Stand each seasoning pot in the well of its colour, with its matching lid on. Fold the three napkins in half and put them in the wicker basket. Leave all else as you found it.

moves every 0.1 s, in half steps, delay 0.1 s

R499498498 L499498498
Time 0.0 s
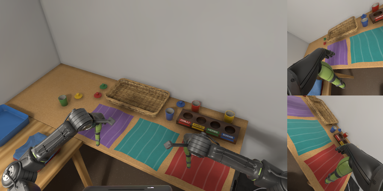C541 R533701389500600499507501600096t515488623i521606624m504606625r487607622l472604602e599671334 L441688410500600500493500400096t515512623i521394624m504394625r487393622l472396602e379675352

B503502497
B510506490
B521511480
B531516470
B540520461
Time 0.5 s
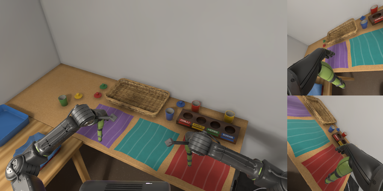C541 R535700392499600499511501599096t515488623i521606624m504606625r487607622l472604602e599671335 L444687417500600500489500401096t515512623i521394624m504394625r487393622l472396602e379675360

B547524454
B553526448
B557528445
L502498499 B558528444
B557528444
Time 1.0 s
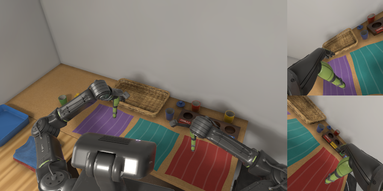C541 R544701411499600499529501596096t515488623i521606624m504606625r487607622l472604602e597671341 L460688452500600500471500404096t515512623i521394624m504394625r487393622l472396602e385675404

B555527446
B551525450
B545522457
B537518464
B528514472
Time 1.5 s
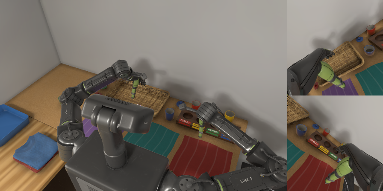C541 R558701426499600499547501588096t515488623i521606624m504606625r487607622l472604602e596671347 L482688482500600500453500412096t515512623i521394624m504394625r487393622l472396602e401674451

B517509482
B507504492
hold
hold
hold
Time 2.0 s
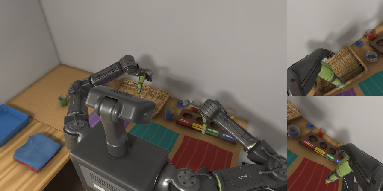C541 R562701428499600499551501586096t515488623i521606624m504606625r487607622l472604602e597671349 L489688488500600500449500414096t515512623i521394624m504394625r487393622l472396602e408674464

hold
hold
hold
hold
hold
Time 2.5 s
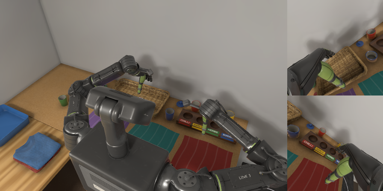C541 R562701429499600499551501586096t515488623i521606624m504606625r487607622l472604602e596671349 L489688488500600500449500414096t515512623i521394624m504394625r487393622l472396602e408675464

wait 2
Rr500499500
Ri501500500m501500500r500482501l500495503
Ri502500500r501452490l503467506
Rm502500500r502437461l507440489
Ri502500500r502454449l507441460
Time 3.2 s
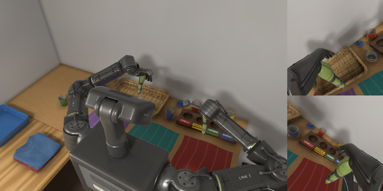C541 R562701428499600499551501586096t515488623i522605624m505606625r488586622l472596607e596671349 L489688488500600500449500414096t515512623i521394624m504394625r487393622l472396602e408675464

Rr502480458l502468454
Rr501497482l501493468
Rl501501491
Rr500500495l501501496
Lr500501500
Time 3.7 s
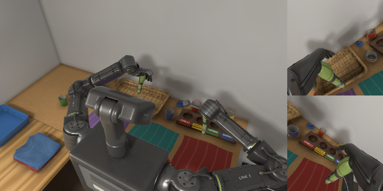C541 R562701428499600499551501586096t515488623i524605624m506606625r490540570l478539562e596671349 L489688488500600500449500414096t515512623i521394624m504394625r487393622l472396602e408675464

Rr500500498l500500498 Li501500500m501500500r500518501l500505503
Rr500500499l500500499 Li502500500r500547490l503533506
Lm502500500r502563461l507560489
Li502500500r502546449l507559461
Lr502521459l503532455
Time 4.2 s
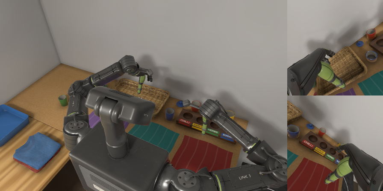C541 R562701428499600499551501586096t515488623i524605624m506606625r490540566l479539560e596671349 L489688488500600500449500414096t515512623i523395624m505394625r488440611l476429608e408675464

hold
Lr501501496l500498489
Lr500500498l501500495
R498498501500498500500 L491500500r500499495
R498500505501494497500t500501500m500499500 L480502501500498500500t500499500m500501500
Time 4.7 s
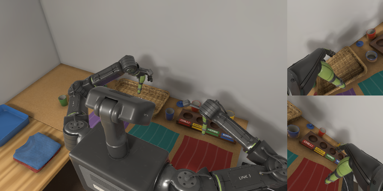C541 R562701428499600499551501586096t515488623i524605624m506606625r490540566l479539560e596671349 L489688488500600500449500414096t515512623i524395624m506394625r490460570l478461562e408675464

R497502515502486495500 L462504505500494500500r500500498l500500499
R496504522502480492500i500498501m501500500 L445506507500492500500i500502501r500500499
R496504527502476492500t500501501m500498500 L430510508500492500500t500499501m500502500
R495504530502472492500t500502501m500497500 L420510511500492500500t500498501m500502500
R496504531503470489500 L415512511500490500500m500502500
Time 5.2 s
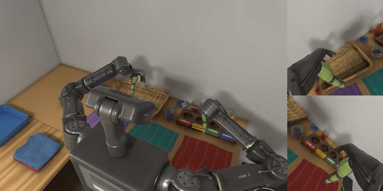C541 R561702433504600501538498593096t515489623i524604625m507606625r490540566l479539560e596672351 L477690490500600500454500411096t515511623i524396625m506395625r490460566l479461560e397675461

R497506533503470489500t500503501i500498500m500498500 L417512510500490500500t500499500i500501500
R497506533504472491500t500505502i500497501m500497501 L417512510500490500500t500495501i500503501m500504500l500500499
R496506531504472491500t500502500i500498500m500498500 L418512512500490500500t500498500i500502500m500503500l501500500
R496506531503470489500t500505501i500498500m500497500r500501499l500500499 L418510512500488500500t500494501i500502500
R497506533503470489500t500500499i500499500r500501500l501500500 L417510510500488500500t500499500i500502500m500501500
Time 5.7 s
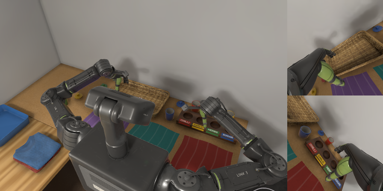C541 R561704443512599506511493599092t515494625i524602626m506601626r490540566l479539560e595673354 L455694494500600500462500407093t515507624i524398626m506399625r490460566l479461559e377674450

R499504532504472491500t500506501m500497500r500500499 L417510510501490502500t500496501i500497499m500502500
R498504530504472491500t500500499m500499500r500500501 L418512512501490502500t499500500
R498506530504470491500i500503498m500499500 L418512512500490500500i500497498
R498506530503470489500t500499500m500499500 L417510510500490500500t500500499m500502500
R498506530503470489500i500503498 L417510510500490500500i500498499
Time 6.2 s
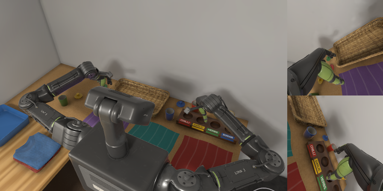C541 R560706452518598512485491598085t515497625i523596627m506598625r490540566l479539560e593675358 L434697497500600500471500404087t515504625i523402627m506401625r490460566l479461560e361665434

R496504531504472491500t500502500m500498500 L418512512500490500500t500498500i501497498m500502500
R499506532504472491500i501504498 L418510512500488500500t500499500i501496498
R499506532503470489500t500502500i501507498r500500499e492494520 L419510509501490502500t500496501i501493498m500502500e481472456
R500504530503470489500t500515501i500499500m500492500r500500498l500500498 L419510509503490501500t500486501i500498499m500506500r500500498l500500498
R498504530504470491500t500502500i500499498m500497500r500500499l499500500 L417510510502490499500t500498500i500501498m500503500r500500501l499500500
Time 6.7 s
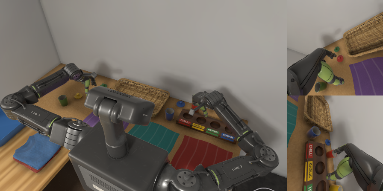C541 R560708462523595521457491590083t515498624i523595627m506597625r490540566l479539560e591675363 L411701501500600499481499402083t515503624i524405627m506403625r490460566l479461560e353655420

R498506530504472491500t500506500i500504499m500497500 L419512509500490500500t500495500i500497499m500503500r500500499
R499506532503472489500t500495499i500507498m500501500r500500501l500500501 L420512511500488500500t500505499i500494498r500500501l500500501
R501506531503470489500i500501499 L418512512500488500500i500500499
R501506531502470490500t500498500i500493499m500499500 L417510510501490502500t500502499i500503499m500501500
R498506530502470490500t500505500i500501500m500497500 L419510509501490502500
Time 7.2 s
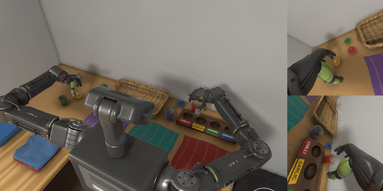C541 R559710471525592530433493574077t515504625i523600626m506592625r490540566l478539560e588675370 L389705505501600500491500400078t515497625i524400626m506408625r490460566l478461559e350649412

R498504530504470491500t500501500i500502500m500498500 L419510509500490500500t500499500i500503500m500502500
R501504527504474491500t500501500i500500499 L426510510500490500500t500498500i500501500m500501500
R501504524502478492500t500507501i500492500m500496500r500500498l500500498 L437506509500492500500t500493501i500503501m500503500r500500499l500500499
R501502515502484495500t500499500i500498499m501500500r499500500l500499500 L456504503500494500500t500498500i501500500m500501500r500499500l501500500
R500500509503490496500i500496500m500501500r500500501 L473502501t500501500i500504500r500500501
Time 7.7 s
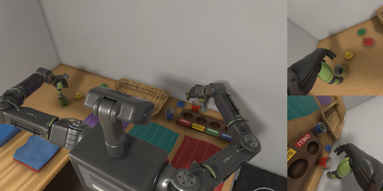C541 R559712480523589539416498554074t515504625i523595626m506590625r490540566l479539560e582676379 L367709508500600500500500400074t515497624i523406625m506409625r490460566l479461560e350649410

R501498502501494497500m500502500r500500501l500500501 L488498499501498502500r500500501
L497496499
hold
R502498499
hold
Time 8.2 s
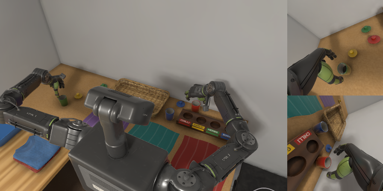C541 R559712482522589541412500548072t515503625i523590626m506590625r490540566l478539560e581677380 L362710509500600500502500400071t515497624i524410626m506410625r490460566l479461560e350649410

hold
hold
R502496495 L503496496
L503494494
R503496496 L502494495
hold
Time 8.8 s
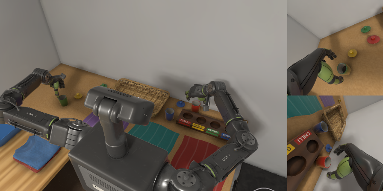C541 R559712482522589541412500548072t515503625i523590626m506590625r490540566l478539560e581676380 L362709509500600500502500400071t515497624i524410626m506410625r490460566l479461560e350649410

hold
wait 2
R502502499
R502506499t500501500m500499500
R501508502t500506500i500498500m500497500r500500498l501500499
R501506502t500501500i501500500m500499500r499500500l501500500
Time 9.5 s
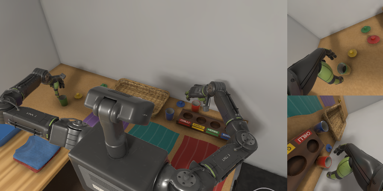C541 R559713482522589541412500548072t515503625i523590626m506590625r490540566l478539560e581677380 L362709509500600500502500400071t515497624i524410626m506410625r490460566l479461560e350649410

R501506502502500499500t500499500m500501500r500500501
R503508501t500498500i501500500m500501500r500500501
R503510501
R502508504
R501508502i499500500
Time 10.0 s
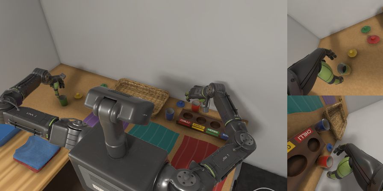C541 R559716484523588541412500548070t515505625i524589626m506590625r490540566l479539560e580678381 L362709509500600500502500400071t515497624i524410626m506410625r490460566l479461560e350649410

R501508502
R501508502i499499500
R500508500t500504500m500498500r500500499
R502510499t500500499m500499500r500501500
R504510498t500499500r500501500
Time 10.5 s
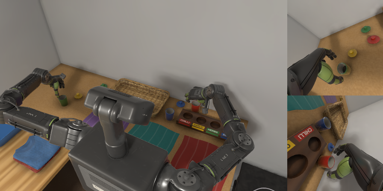C541 R559719485523588541412500548067t515506625i523589626m506589625r490540566l479539560e579680382 L362709509500600500502500400071t515497624i524410626m506410625r490460566l479461560e350649410

R502508499t500498500r500500501
R502508499
R502508499
R501510497
R499510498
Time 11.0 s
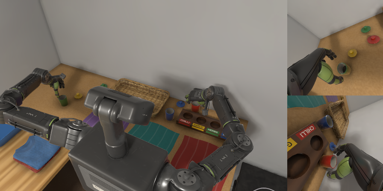C541 R560721485523588541412500548069t515505624i523589626m506588625r490540567l479539560e578681382 L362709509500600500502500400071t515497624i524410626m506410625r490460566l479461560e350649410

R501510497
R501508497
R501506497
R501504497
hold
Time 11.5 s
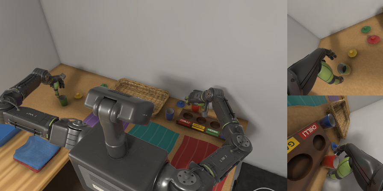C541 R560724485523588541412500548069t515505624i523589626m506588625r490540567l479539560e578683382 L362709509500600500502500400071t515497624i524410626m506410625r490460566l479461560e350649410

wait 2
Rt500505500i500496500m500495500
hold
Ri500496500m500495500
Rt500504500i500496500m500495500
Rt500504500i500496500m500495500
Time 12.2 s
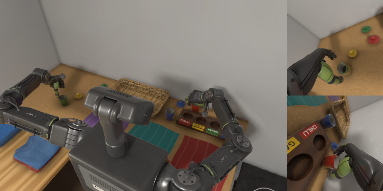C541 R560725485523588541412500548060t515509624i523585626m506584626r490540567l479539560e578683382 L362709509500600500502500400071t515497624i524410626m506410625r490460566l479461560e350649410

Rt500504500i500496500m500495500
Rt500504500i500495500m500495500
Rt500504500i500495500m500495500
Rt500504500i500495500m500494500
Rt500499500i500495500m500499500
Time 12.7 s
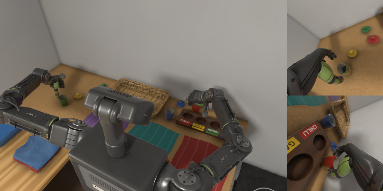C541 R560725485523588541412500548048t515514624i523578626m506577626r490540567l479539560e578683382 L362709509500600500502500400071t515497624i524410626m506410625r490460566l479461560e350649410

Ri500494500
Ri500494500
Rt500509499i500497499m500495498r500500499l500500499
Rt501520497i500495498m500491497r500500497l500500498
Rt502528495i499492498m500488497
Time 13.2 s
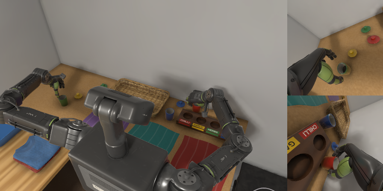C541 R560725485523588541412500548046t515512624i523573626m506575625r490540566l479539560e578683382 L362709509500600500502500400071t515497624i524410626m506410625r490460566l479461560e350649410

Rt502525495i499490498r500500497l501500497
Ri499489498m500487497r500500497
Rr500500497l501501497
Ri499488498r500500497
hold
Ri498489498r500500497l500500498
hold
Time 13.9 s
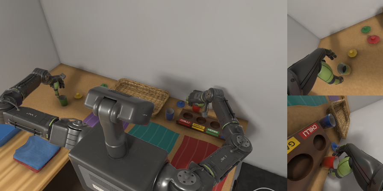C541 R560725485523588541412500548043t516516624i524573625m507574625r490540561l479540555e578683382 L362709509500600500502500400071t515497624i524410626m506410625r490460566l479461560e350649410

hold
R499492498r500501498l500501498
R499486498e503486501
R501474497
R503464496r499501499l500501499
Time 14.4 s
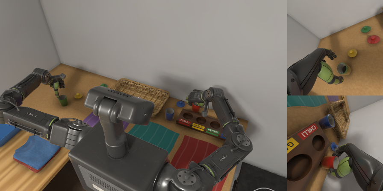C541 R560723485523588541412500548043t516516624i524573625m507574625r491541557l479541552e578682382 L362709509500600500502500400071t515497624i524410626m506410625r490460566l479461560e350649410

R499456494
R496452493
R490460485t502524495r500502499
R481470474
R477482465501502502500
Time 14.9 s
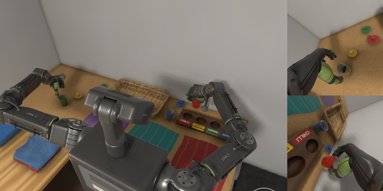C541 R559714484523588541412500548043t516516624i524573625m507574625r490542556l478542551e580677381 L362709509500600500502500400071t515497624i524410626m506410625r490460566l479461560e350649410

R473492462
R472500460
R470500461
R470498461e516492478
R472498460e514496479
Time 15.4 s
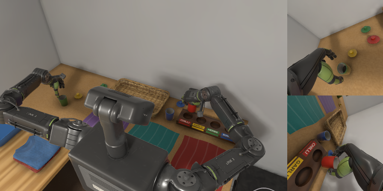C541 R550712473523588541413500549043t516516624i524573625m507574625r490543556l478542551e585677374 L362709509500600500502500400071t515497624i524410626m506410625r490460566l479461560e350649410

R476504467e509502484
R483512477
R492512486
R499512494
hold
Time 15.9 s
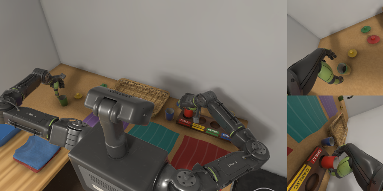C541 R546714467523588541413500549043t516516624i524573625m507574625r490543556l478542551e588678370 L362709509500600500502500400071t515497624i524410626m506410625r490460566l479461560e350649410

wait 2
R501498497
R499502498
R498506496
R498506496
R501506497
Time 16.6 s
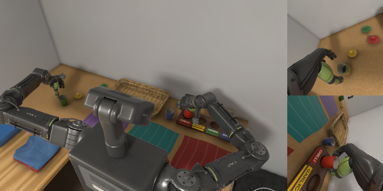C541 R545716467523588541413500549043t516516624i524573625m507574625r490543556l478542551e587679370 L362709509500600500502500400071t515497624i524410626m506410625r490460566l479461560e350649410

R502506499
R502506499
R501506497
R501508497
R501508497
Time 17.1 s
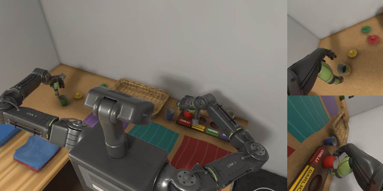C541 R545718467523588541413500549043t516516624i524573625m507574625r490543556l478542551e587680370 L362709509500600500502500400071t515497624i524410626m506410625r490460566l479461560e350649410

R501506497
R501506497
R501506497
R501506497
R501506497
